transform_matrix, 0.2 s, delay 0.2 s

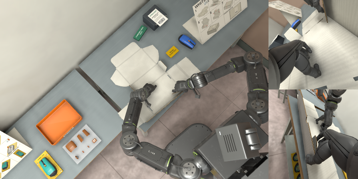R 412 -82 51, -3 -4 -100, 66 75 -5, 26, tips 14 13 100, 13 65 100, 5 37 54, -8 34 49, -18 34 44. L 530 49 1, 1 -1 -100, -17 98 -1, 26, tips 14 -13 90, 13 -66 91, 5 -37 63, -8 -34 56, -18 -33 50. Base. Camera 214 311 1540, 25 -12 -96, -63 -77 -7
right matrix: -0.754 0.656 -0.030 0.412 0.657 0.753 -0.037 -0.082 -0.002 -0.048 -0.999 0.051; gripper: 0.026; thumb: 0.014 0.013 0.100; index: 0.013 0.065 0.100; middle: 0.005 0.037 0.054; ring: -0.008 0.034 0.049; little: -0.018 0.034 0.044
left matrix: -0.985 -0.173 0.006 0.530 -0.173 0.985 -0.007 0.049 -0.005 -0.007 -1.000 0.001; gripper: 0.026; thumb: 0.014 -0.013 0.090; index: 0.013 -0.066 0.091; middle: 0.005 -0.037 0.063; ring: -0.008 -0.034 0.056; little: -0.018 -0.033 0.050
base: 0.000 0.000 0.000

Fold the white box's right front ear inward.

right matrix: -0.842 0.539 -0.005 0.430 0.539 0.842 -0.012 -0.096 -0.002 -0.013 -1.000 0.084; gripper: 0.046; thumb: 0.013 -0.002 0.105; index: 0.013 0.078 0.106; middle: 0.005 0.038 0.061; ring: -0.008 0.033 0.053; little: -0.018 0.033 0.048
left matrix: -0.984 -0.175 0.001 0.529 -0.175 0.984 0.005 0.049 -0.002 0.005 -1.000 -0.009; gripper: 0.035; thumb: 0.017 -0.010 0.091; index: 0.011 -0.078 0.094; middle: 0.005 -0.037 0.062; ring: -0.009 -0.034 0.055
